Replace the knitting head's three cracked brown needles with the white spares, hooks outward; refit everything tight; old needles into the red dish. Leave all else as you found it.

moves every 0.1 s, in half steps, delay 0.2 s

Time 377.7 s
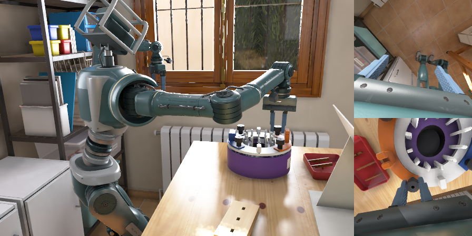C516 R589592514500600501409500542026e535556464 L472577663499600499549500413110e397516664

hold
R501500497500454500510
R501500497500410500507
R500500500501392502500
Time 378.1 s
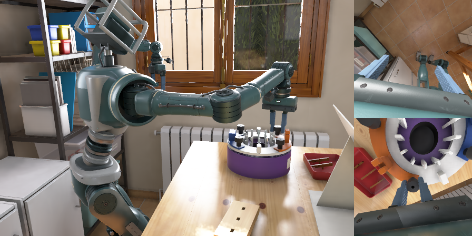C516 R589592514500600501413500550026e535555464 L472577663499600499549500413110e397516665

R499500503501390502500
R501500502500392500500
R500500500500392500500
R500500500501392502500
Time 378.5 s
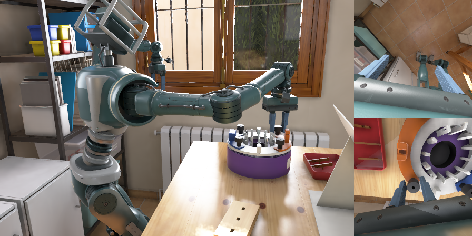C516 R589592514500600500403500478033e535555465 L472577662499600499549500413110e397516664

R500500500503392501500
R500500500503392501500
R500500500501392502500e499492498 Le499500498
R500500500501390502500
